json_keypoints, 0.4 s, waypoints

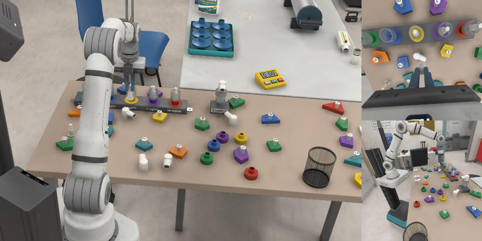R 584 252 151, 0 -1 -100, 48 -88 1, 11. Base. Camera -646 -695 1109, 70 41 -58, 54 -84 5
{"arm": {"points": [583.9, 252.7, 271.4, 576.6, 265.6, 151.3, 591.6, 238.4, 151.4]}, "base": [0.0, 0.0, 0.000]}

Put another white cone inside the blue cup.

{"arm": {"points": [618.9, 375.0, 272.8, 614.6, 383.8, 152.8, 624.2, 366.2, 152.8]}, "base": [-0.2, 0.0, 0.000]}
